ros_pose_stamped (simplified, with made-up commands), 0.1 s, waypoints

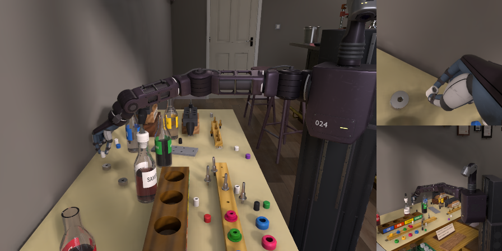R 542 -615 847, 13 7 -99, 48 -87 0, 4, tips 13 27 104, 14 50 105, 5 37 56, -8 34 50, -18 33 45. Base. Camera 974 144 1245, -71 -61 -35, -64 77 -1
pose: {position: {x: 0.5420, y: -0.6148, z: 0.8473}, orientation: {x: -0.965, y: -0.249, z: -0.073, w: 0.017}}
gripper: {position: 0.0039}
thumb: {thumb_x: 0.0126, thumb_y: 0.0272, thumb_z: 0.1041}
index: {index_x: 0.0137, index_y: 0.0504, index_z: 0.1054}
middle: {middle_x: 0.0052, middle_y: 0.0369, middle_z: 0.0557}
ring: {ring_x: -0.0082, ring_y: 0.0342, ring_z: 0.0499}
little: {little_x: -0.0176, little_y: 0.0335, little_z: 0.0455}
base: {forward: 0.0000, left: 0.0000, turn_left: 0.000}

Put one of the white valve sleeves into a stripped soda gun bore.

pose: {position: {x: 0.5594, y: -0.5810, z: 0.9082}, orientation: {x: -0.966, y: -0.249, z: -0.071, w: 0.020}}
gripper: {position: 0.0000}
thumb: {thumb_x: 0.0138, thumb_y: 0.0318, thumb_z: 0.1029}
index: {index_x: 0.0143, index_y: 0.0457, index_z: 0.1040}
middle: {middle_x: 0.0052, middle_y: 0.0369, middle_z: 0.0555}
ring: {ring_x: -0.0083, ring_y: 0.0334, ring_z: 0.0503}
little: {little_x: -0.0173, little_y: 0.0325, little_z: 0.0452}
base: {forward: -0.0003, left: -0.0003, turn_left: 0.000}
